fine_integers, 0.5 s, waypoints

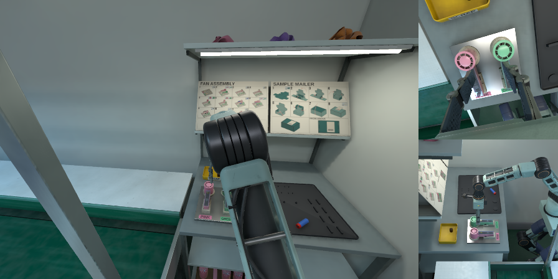R 567 66 130, 1 1 -100, -13 -99 -1, 63. Camera 12 132 605, 91 -3 -42, -3 -100 0
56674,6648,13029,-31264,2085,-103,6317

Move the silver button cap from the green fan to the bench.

54117,2393,9124,-31337,2092,-49,2106
